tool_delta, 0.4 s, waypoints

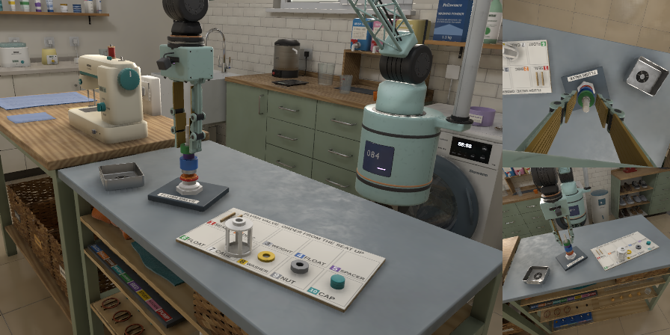R -157 316 1092, 0 100 -1, -70 0 72, 51. Camera 477, 1 33 94, 100 -3 0

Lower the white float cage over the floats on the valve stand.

R500500484500500500501
